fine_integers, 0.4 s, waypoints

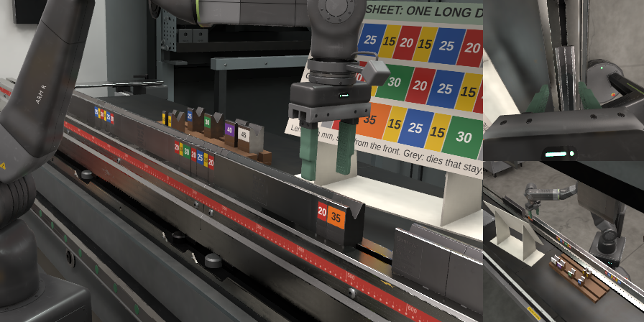R 189 -558 113, 0 0 -100, -90 43 0, 55. Base. Camera -598 -863 339, 84 47 -25, 50 -87 3
18938,-55791,11284,16748,-26571,-4,5490,0,0,0

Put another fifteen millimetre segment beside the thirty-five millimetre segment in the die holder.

27131,-43766,11275,16760,-26580,-4,5490,1,-3,-1
